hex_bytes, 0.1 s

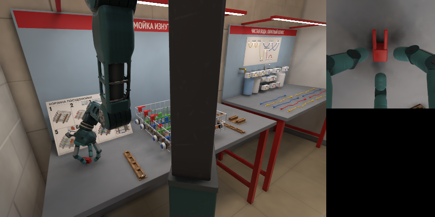R -374 479 642, 0 100 0, 66 0 75, 42, tips 0 -29 153, 25 15 152, -25 14 152. Base. Camera 505, -1 34 94, 100 4 0

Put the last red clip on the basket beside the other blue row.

8017FF807800800800B76800800800800800800800800800800800800
